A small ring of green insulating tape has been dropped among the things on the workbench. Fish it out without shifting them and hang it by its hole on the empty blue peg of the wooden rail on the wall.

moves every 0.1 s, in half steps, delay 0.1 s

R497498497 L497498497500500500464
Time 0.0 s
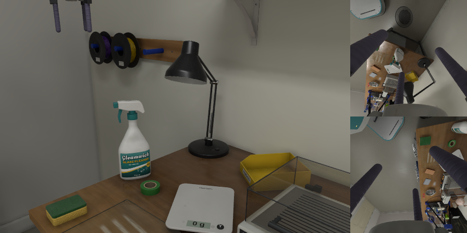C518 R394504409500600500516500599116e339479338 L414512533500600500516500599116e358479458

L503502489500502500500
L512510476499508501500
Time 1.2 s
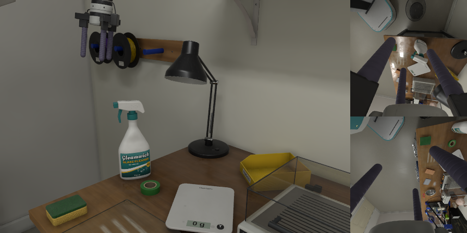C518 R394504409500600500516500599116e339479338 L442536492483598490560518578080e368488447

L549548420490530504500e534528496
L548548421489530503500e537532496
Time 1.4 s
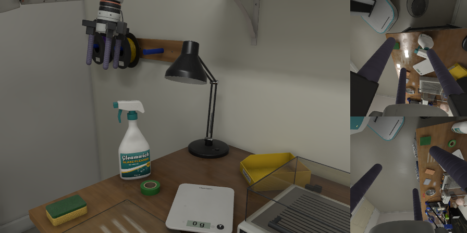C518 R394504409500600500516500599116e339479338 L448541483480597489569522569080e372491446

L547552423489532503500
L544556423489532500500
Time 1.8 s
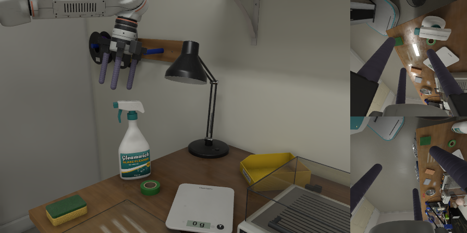C518 R394504409500600500516500599116e339479338 L457553469476596487581528551080e379498444

L534562438490534496500e531544480
L531562444490534493500e529546475
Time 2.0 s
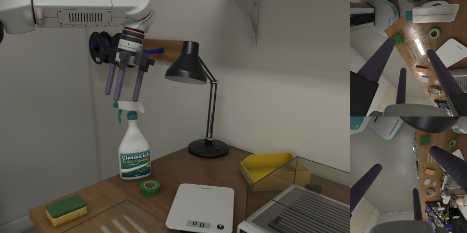C518 R394504409500600500516500599116e339479338 L461560462475596487588528538080e382503442

L529560453491534492500
L525558463494534492500
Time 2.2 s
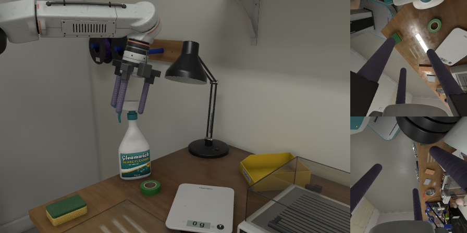C518 R394504409500600500516500599116e339479338 L464567456475596487593527525080e384507439

L522558471494534492500
L519558477496534490500
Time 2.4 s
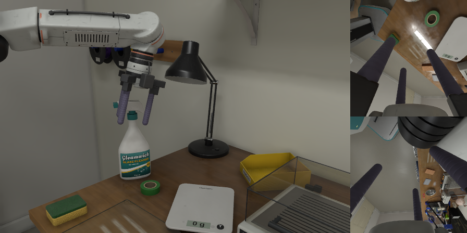C518 R394504409500600500516500599116e339479338 L467574453476596488596525512080e386511437

L518556484496534490500e515540476
L518554490497534489500e515536481
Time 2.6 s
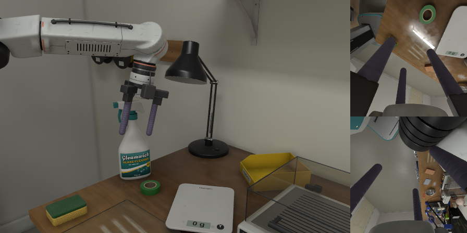C518 R394504409500600500516500599116e339479338 L469580451478597489598522499080e387515434

L517554494498534490500e510524493
L516552498500536489500e510514501
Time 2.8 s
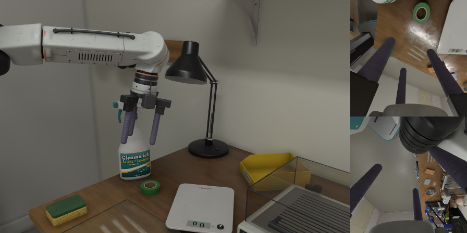C518 R394504409500600500516500599116e339479338 L472588450481598492597517482080e388517433

L514550503500536489500e509510505
L513550507501534490500e509512505
